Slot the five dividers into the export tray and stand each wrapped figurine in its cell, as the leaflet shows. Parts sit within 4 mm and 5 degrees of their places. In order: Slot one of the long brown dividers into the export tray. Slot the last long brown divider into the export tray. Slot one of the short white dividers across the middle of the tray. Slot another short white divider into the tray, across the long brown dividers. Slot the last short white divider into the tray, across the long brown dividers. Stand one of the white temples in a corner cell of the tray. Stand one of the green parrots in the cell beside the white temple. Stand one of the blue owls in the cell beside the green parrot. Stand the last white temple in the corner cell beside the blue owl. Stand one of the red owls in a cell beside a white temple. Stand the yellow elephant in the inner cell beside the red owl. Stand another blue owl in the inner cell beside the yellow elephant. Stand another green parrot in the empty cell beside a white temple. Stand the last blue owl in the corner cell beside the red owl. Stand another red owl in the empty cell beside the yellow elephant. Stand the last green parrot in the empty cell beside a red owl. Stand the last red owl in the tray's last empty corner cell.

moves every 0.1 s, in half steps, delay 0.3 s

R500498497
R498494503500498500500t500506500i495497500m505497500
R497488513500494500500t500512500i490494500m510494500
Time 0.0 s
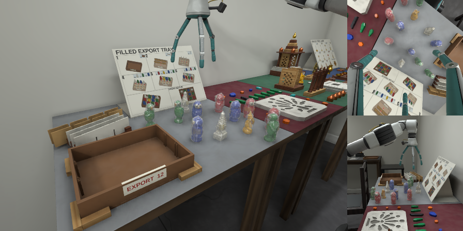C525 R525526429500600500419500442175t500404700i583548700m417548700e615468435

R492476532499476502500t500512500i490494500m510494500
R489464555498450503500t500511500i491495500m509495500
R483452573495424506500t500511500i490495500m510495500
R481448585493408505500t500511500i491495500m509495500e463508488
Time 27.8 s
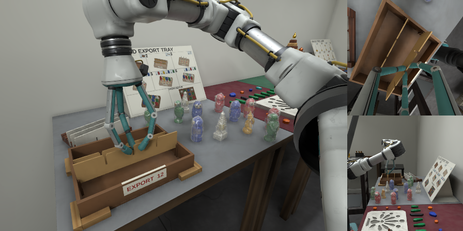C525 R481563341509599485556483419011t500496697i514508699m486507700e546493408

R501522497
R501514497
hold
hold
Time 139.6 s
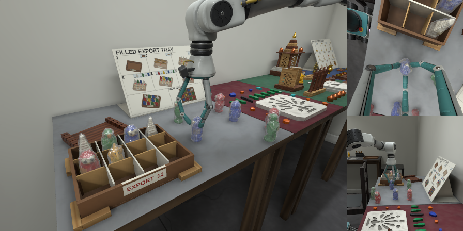C525 R523566380500600500463500593033t500480699i520512699m478513699e613473375

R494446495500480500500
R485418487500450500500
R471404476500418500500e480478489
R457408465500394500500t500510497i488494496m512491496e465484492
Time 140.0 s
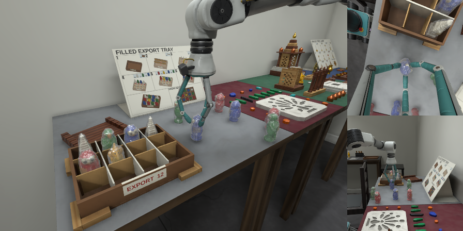C525 R522562380500600500461500592032t500480699i519511699m479513699e613472375

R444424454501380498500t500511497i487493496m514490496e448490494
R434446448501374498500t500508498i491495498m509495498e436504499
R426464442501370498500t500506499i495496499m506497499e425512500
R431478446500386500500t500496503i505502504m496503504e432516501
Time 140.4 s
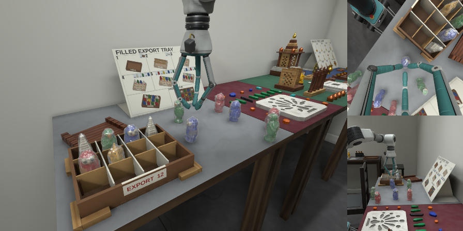C525 R516548376499600500419499559009t500490697i509506696m490505696e608469373

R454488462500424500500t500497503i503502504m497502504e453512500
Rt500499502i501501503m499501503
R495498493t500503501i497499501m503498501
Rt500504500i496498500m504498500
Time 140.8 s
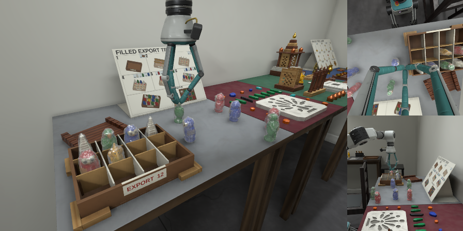C525 R506543368500600500400500502007t500490698i508505698m491505698e599470373

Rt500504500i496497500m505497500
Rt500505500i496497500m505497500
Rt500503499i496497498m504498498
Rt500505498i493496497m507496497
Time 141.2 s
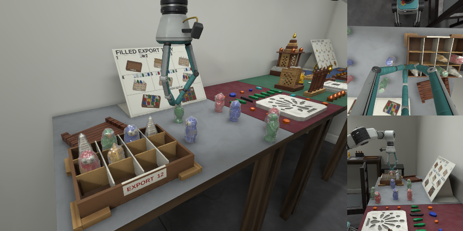C525 R505543367500600500400500493001t500494699i506504700m494503700e597470373

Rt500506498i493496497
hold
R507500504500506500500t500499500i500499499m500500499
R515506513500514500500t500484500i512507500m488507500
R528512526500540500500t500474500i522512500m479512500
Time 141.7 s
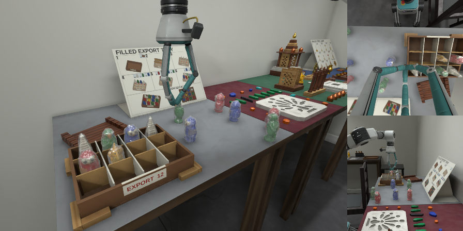C525 R505543367500600500400500493000t500495700i505503700m495503700e597470373

R538518536500570500500t500477500i521512500m480512500
R544524544500594500500i512507500m488507500e543500504
R547528544500602500500e543496501
R541534539500592500500e536502504
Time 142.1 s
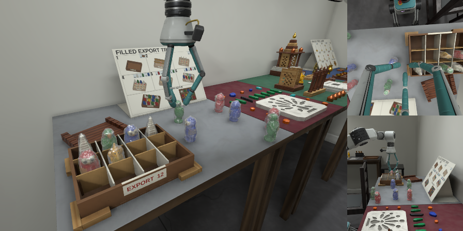C525 R508545370500600500400500506037t500474700i521512700m479512700e599471374

R533536532500576500500e529508506
R520536519500550500500e518512507
R511530509
R503518500
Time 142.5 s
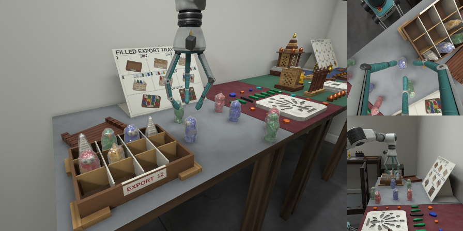C525 R515550377500600500418500557053t500467700i528516700m472516700e606470374

R501508498
R500502497
hold
hold
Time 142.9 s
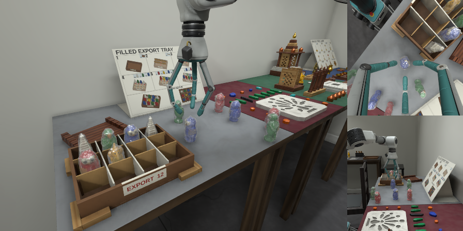C525 R517555380500600500428500570053t500467700i528516700m472516700e608472375

hold
R500510497
R501524498
R501542498
R501550498500498500500
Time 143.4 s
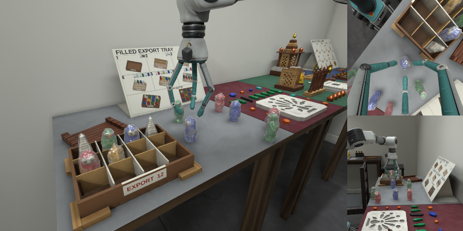C525 R517555380500600500428500570053t500467700i528516700m472516700e608472375

R501546498
R500534497
R500518497
R500508497
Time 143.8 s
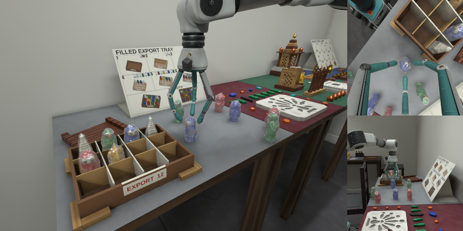C525 R517562380500600500428500569053t500467700i528516700m472516700e608475376

hold
hold
hold
Rt500503500i497498500m503498500
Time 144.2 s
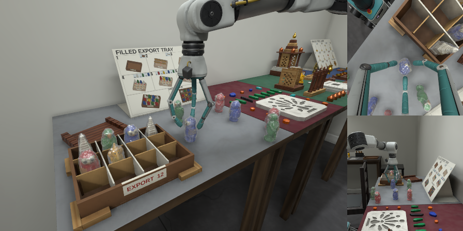C525 R517566380500600500428500569053t500467700i528516700m472516700e608477377

Rt500505500i496497500m504497500
Rt500505500i496497500m504497500
Rt500505500i495498500m505497500
Rt500505500i495498500m505498500
Rt500505500i495498500m505497500
Rt500505500i496497500m500500499
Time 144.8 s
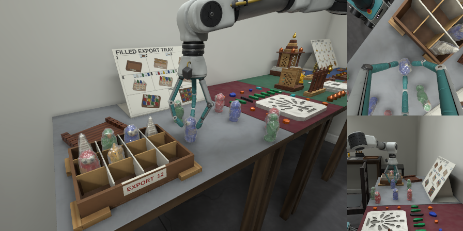C525 R517566380500600500428500569042t500472700i524513700m476514700e608477377

Rt500501499i499499499m502499499
Rt500505498i494496498m508495498
Rt500508498i490494497m512492497
R500494497t500508498i490494497m511493497e497494497
R500480497m510494497
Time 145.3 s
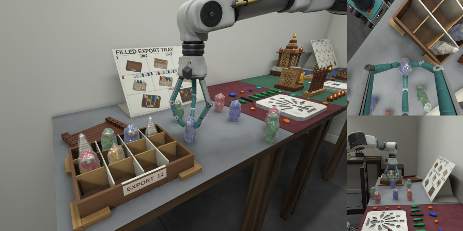C525 R517566380500600500428500569035t500476699i520512700m479513699e608477377

R498462496500492500500
R490430490500468500500i490495497
R481404482500440500500
R464398465501410498500t500509498i489494497m512493497e472476487
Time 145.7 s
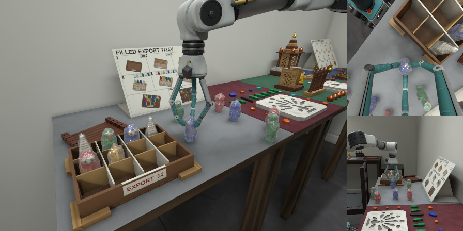C525 R517565380500600500428500569033t500477699i519511699m480512699e608476377

R448410453501388498500t500510497i487493496m513492496e452484489
R433432440501376498500t500511497i486492495m515491495e435494491
R421454433500372500500e424504492
R416474426498372499500e415510490
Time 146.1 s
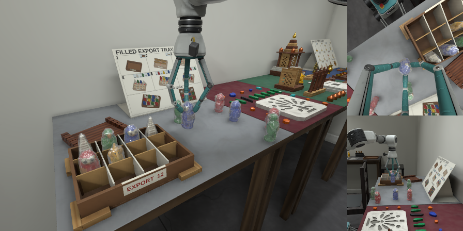C525 R512549376500600500405500531033t500478699i519511699m480512700e604472374

R413486423500372500500e408518489
R410492421500372500500e405524487
R411500422500378500500e403532485
R421512430500400500500e413530486
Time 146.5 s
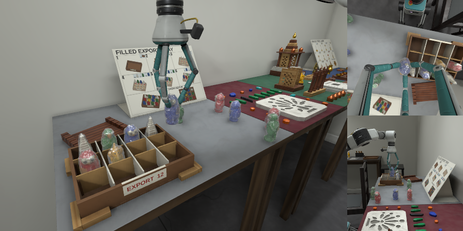C525 R499543365500600500409500459032t500478699i519511699m480512700e590472372

R434526441500430500500e430526484
R458532460500460500500e455524492
R478530477
R492520491
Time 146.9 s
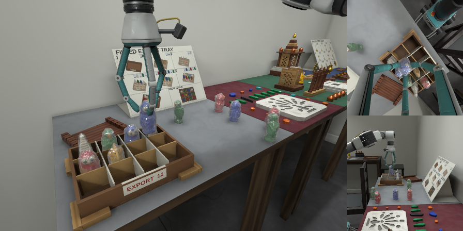C525 R486544354501600500445501416032t500478699i519511699m480512700e578475370

hold
hold
hold
hold
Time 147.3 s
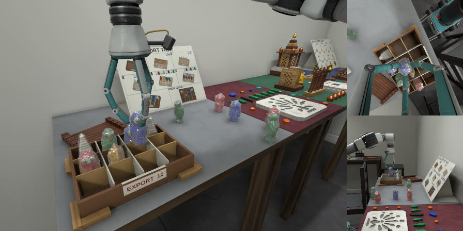C525 R482549351501600500456500410032t500478699i519511699m480512700e572479369

hold
R500512497
R500528497500502503500
R500550497
R500562497
R500562497e501530511
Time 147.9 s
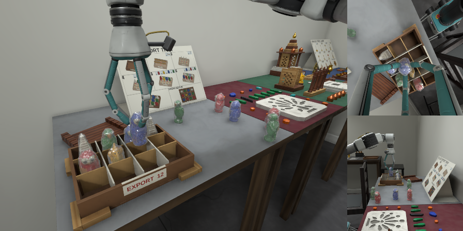C525 R482550351500600500456500410032t500478699i519511699m480512700e572479369

R500552497
R500536497
R500524497i486493496
R500514497
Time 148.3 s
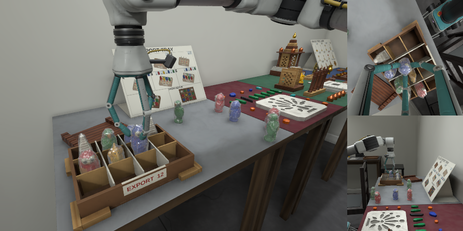C525 R482559351500600500455500411032t500478699i519511699m480512700e572484371

hold
hold
Rt500507498i489495496m511493496
R500498497t500502499i496498499m504498499
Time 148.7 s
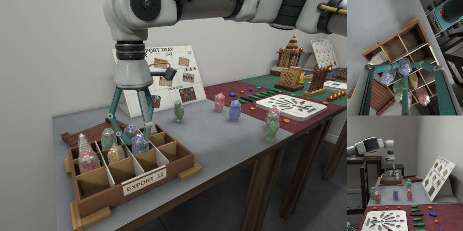C525 R482565351499600500455500411032t500478699i519512699m480512699e572486372

Rt500499500i501500500m499500500
R500496497t500499500i501501500m499501500
Rt500498500i502501500m499501500
R498492496t500498500i502501500m498501500
R498478496t500495500i505503500m496502500
R500460497500502500500t500495500i505503500m495502500
R503426505t500496500i504502500
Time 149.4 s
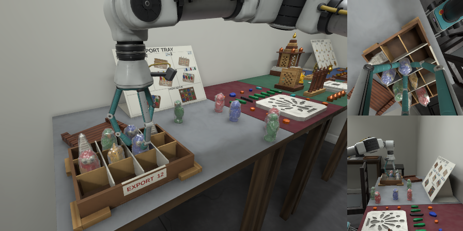C525 R482565351499600500455500411037t500476699i520513699m478513700e572486372

R509400520500508500500e518456491
R522394555500526500500i501500500e534454497
R537406584500550500500e547460502
R550436616500572500500e558474511
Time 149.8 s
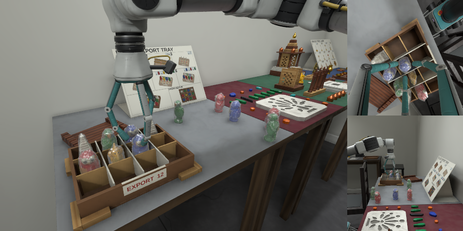C525 R482559351499600500454500411048t500470699i526516699m473515700e572484371

R557462632500588500500e560486515
R559482639501596498500e551496516
R560492642501598498500e544502516
R560494642501598498500e535504514
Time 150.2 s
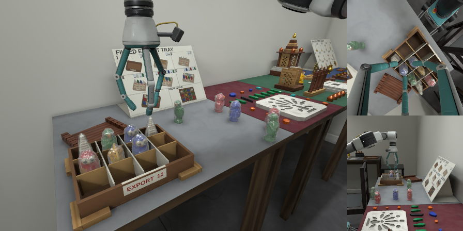C525 R488543366499600500431499428049t500469699i527516699m473515700e582476372

R560500642500598500500e531508513
R558508638500592500500e524512512
R554520627500582500500
R541538598501562498500
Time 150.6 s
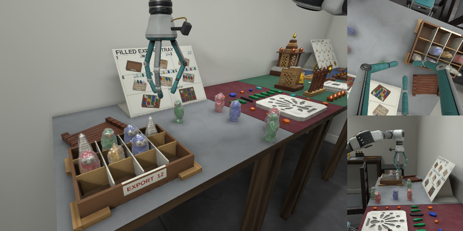C525 R498542390500600500403500477049t500469699i527516699m473515700e590476374

R528552567503540500500
R513552534
R507540514
R503524500
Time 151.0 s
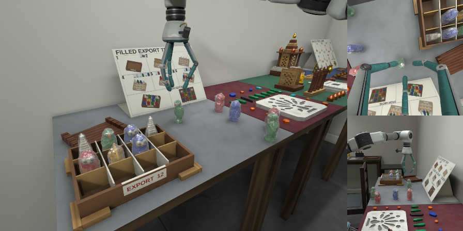C525 R507546410500600499402500521049t500469699i527516699m473515700e593480376

hold
R498502496500500500500
hold
hold
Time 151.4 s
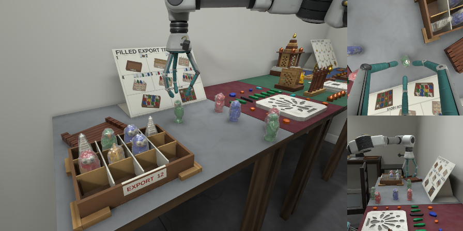C525 R508553414500600500404500526049t500469699i527516699m473515700e594482377

hold
R500512497t500498501i502501500m499501500
R501528498500498500500e496514505
R501550498t500498500e499522507
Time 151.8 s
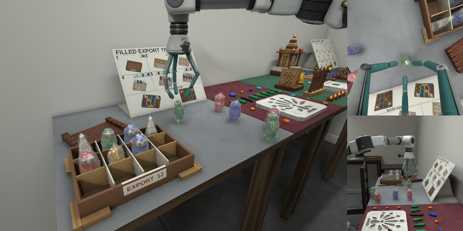C525 R508553414500600500404500526049t500469699i527516699m473515700e594482378

R501560498e498526509
R503556497500498500500
R501540498
R500520497
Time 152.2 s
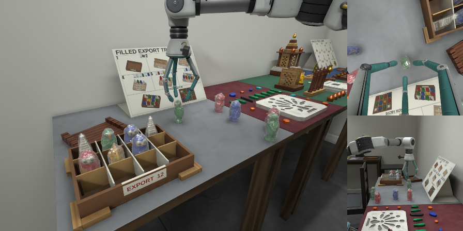C525 R508557414500600500403500526053t500467700i528517699m472516700e594484378

hold
hold
hold
hold
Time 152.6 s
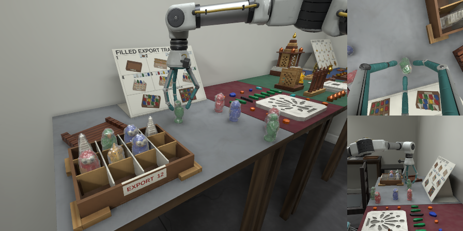C525 R508566414500600500403500525053t500467699i528517699m472516700e594487379

Rt500502500i498499500m503498500
Rt500505500i496497500m505497500
hold
Rt500505500i496498500m505497500
Rt500504500i496498500m505497500
Rt500504500i496498500m505497500
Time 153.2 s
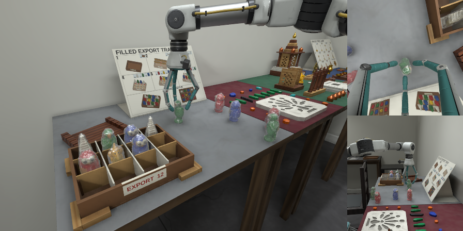C525 R508566414500600500403500525046t500471699i526515699m476514700e594487379

Rt500504500i496498500m501500500
Rt500500501i499500500m502499499
Rt500504499i494497498m507496498
Rt500508497i489493496m513493496
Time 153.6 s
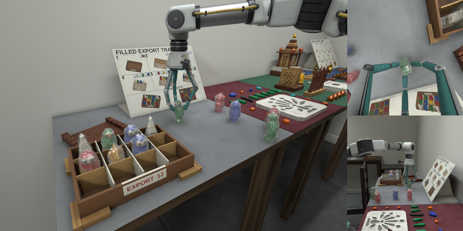C525 R508566414500600500403500525037t500476700i522513700m479512700e594487379

R500496497i490494497m511494497
R501484496
R501464496501498498500t500506499
R499432492501486498500
R495402481500472500500e496464486
R490382461500450500500t500507498i489494497m511494497e493458484
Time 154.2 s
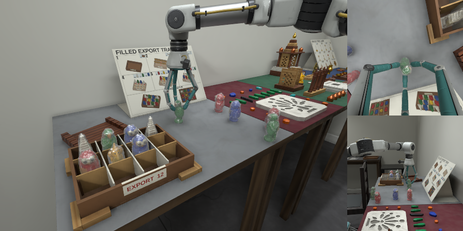C525 R508566414500600500403500525034t500477699i522512699m481511700e594487379

R485378436500430500500t500508498i488494497m512494496e494454479
R478396407500416500500t500510497i486493496m514493495e493462484
R473420385500410500500m515492495e493470486
R470450369500408497500i486492495e489480488
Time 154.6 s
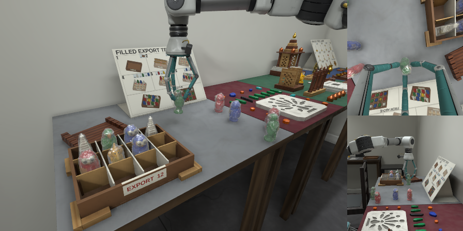C525 R508552412500600500401500512034t500476699i522512699m481511700e594482377

R469470361500408497500e484490492
R467486357498406499500e478494492
R466500356498408499500
R468518365500418500500
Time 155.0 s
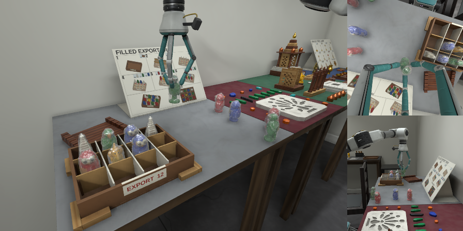C525 R503537392500600500410500456034t500477699i521513699m481511699e593475374

R472534379500430500500
R480550411497450500500
R487558440497470500500e485526506
R494552469497486500500
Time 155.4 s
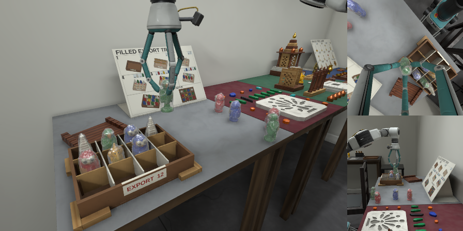C525 R498538369500600501443501418034t500477699i521512699m481511699e588475373

R497538485500494500500
R501522493
R500512497
hold
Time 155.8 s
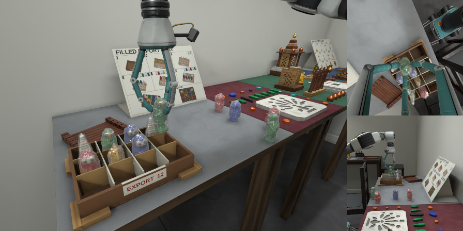C525 R495546360500600500458500409034t500477699i521512699m481511699e586478374

hold
hold
R500510497
R498526496500498503500
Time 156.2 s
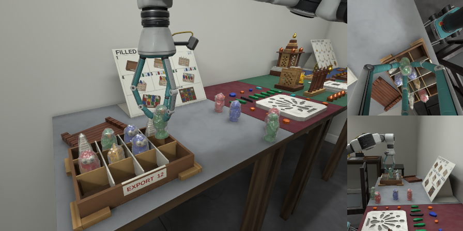C525 R495550359501600500459500409034t500477699i521512699m481511699e586479374

R499548494
R499560494500496503500
R499562494502498501500
R500552497e499522507
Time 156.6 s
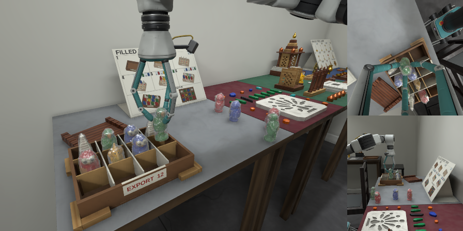C525 R495552359500600500460500408034t500477699i521512699m481511699e586480375

R500538497i486492496m515493495e499514504
R500524497e497512503
hold
hold
